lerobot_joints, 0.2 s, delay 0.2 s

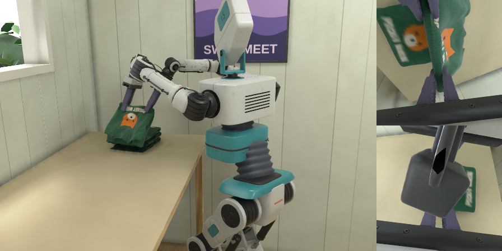R joints 108 5 -89 83 -90 69 -125, 514 134 999, 36 36 -86, 47 -87 -17, 11. L joints 116 13 -113 55 99 -92 -116, 629 198 998, 21 30 -93, -47 87 18, 14. Torso joints 269. Base. Camera -963 1209 1379, 72 -65 -25, -68 -73 -2
{"right_j1.pos": 108.4, "right_j2.pos": 5.0, "right_j3.pos": -89.1, "right_j4.pos": 82.9, "right_j5.pos": -89.6, "right_j6.pos": 69.2, "right_j7.pos": -124.5, "right_grip.pos": 9, "left_j1.pos": 116.1, "left_j2.pos": 12.5, "left_j3.pos": -113.4, "left_j4.pos": 55.4, "left_j5.pos": 99.0, "left_j6.pos": -92.5, "left_j7.pos": -116.2, "left_grip.pos": 11, "t1.pos": 269.0, "forward.pos": 0.0, "left.pos": 0.0, "turn_left.pos": 0.0}

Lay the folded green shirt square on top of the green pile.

{"right_j1.pos": 107.2, "right_j2.pos": 7.2, "right_j3.pos": -90.1, "right_j4.pos": 84.0, "right_j5.pos": -90.4, "right_j6.pos": 68.6, "right_j7.pos": -125.9, "right_grip.pos": 5, "left_j1.pos": 113.9, "left_j2.pos": 9.6, "left_j3.pos": -113.0, "left_j4.pos": 51.9, "left_j5.pos": 98.3, "left_j6.pos": -91.3, "left_j7.pos": -116.0, "left_grip.pos": 6, "t1.pos": 269.1, "forward.pos": 0.0, "left.pos": 0.0, "turn_left.pos": 0.0}
